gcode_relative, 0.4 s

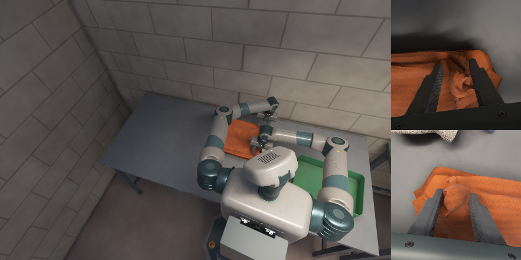R 493 88 71, -1 7 -100, -10 99 7, 44. L 721 110 70, -1 7 -100, 11 -99 -7, 44. Base. Camera -243 67 1342, 49 32 -81, 42 -90 -10

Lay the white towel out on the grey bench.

T1 G91 G1 X0.9 Y-9.4 Z0.6 A-2.7 B-0.4 C-0.1 S43.9
T2 G91 G1 X1.1 Y-8.8 Z0.4 A-3.2 B-0.1 C0.0 S44.0
